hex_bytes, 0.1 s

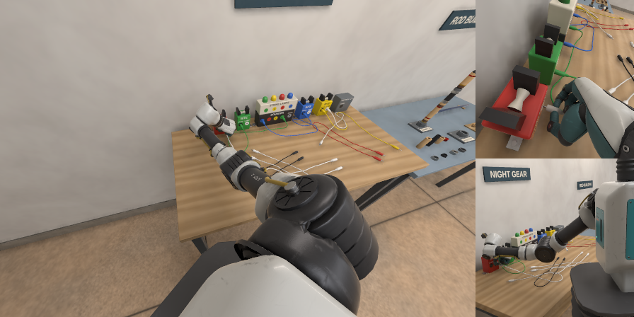R -58 592 697, -19 92 35, 97 12 21, 0, tips 17 35 106, 19 56 108, 7 45 63, -10 43 56, -22 42 52. Base. Head -51 49. Camera 627, 1 76 65, 100 -1 0

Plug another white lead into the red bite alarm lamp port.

81E7F480B7F27FB828FFF800800800800800800800800800800800800800800800800800800800800
